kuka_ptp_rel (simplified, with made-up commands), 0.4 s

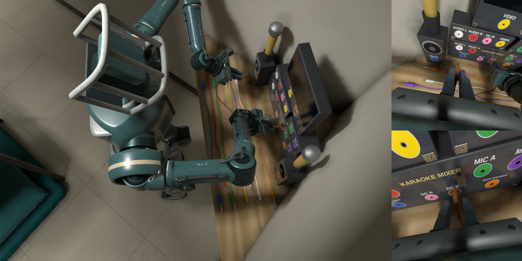R joints 89 6 -126 89 32 -64 -65, 565 -7 854, 76 -1 -65, 0 -100 1, 24. L joints 110 51 -124 141 31 -74 -76, 439 182 1000, 76 0 -65, -1 -100 0, 10. Torso joints 410. Base. Camera 247 -410 1981, -1 35 -94, 99 -10 -5

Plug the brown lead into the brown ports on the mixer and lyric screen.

R: PTP_REL {A1 3.98, A2 6.52, A3 0.43, A4 18.77, A5 -1.05, A6 -12.96, A7 7.36}
L: PTP_REL {A1 -1.84, A2 -9.53, A3 4.36, A4 -2.72, A5 3.88, A6 -4.48, A7 4.31}
L: GRIP(0.0)
